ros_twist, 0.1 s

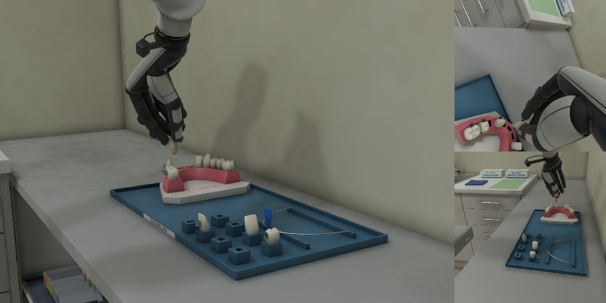R 639 285 979, 37 1 -93, -35 93 -12, 5, tips 22 53 176, 29 83 178, 6 76 177, -17 74 173, -39 78 155. Base. Camera 153 -773 1159, 49 85 -19, 86 -51 -2

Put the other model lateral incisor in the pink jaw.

twist: {linear: {x: 0.000, y: 0.000, z: -0.053}, angular: {x: 0.00, y: 0.00, z: 0.00}}
gripper: {position: 0.000}
thumb: {thumb_x: 0.000, thumb_y: 0.000, thumb_z: 0.000}
index: {index_x: 0.000, index_y: 0.000, index_z: 0.000}
middle: {middle_x: 0.000, middle_y: 0.000, middle_z: 0.000}
ring: {ring_x: 0.000, ring_y: 0.000, ring_z: 0.000}
little: {little_x: 0.000, little_y: 0.000, little_z: 0.000}
cmd_vel: {linear: {x: 0.000, y: 0.000}, angular: {z: 0.00}}
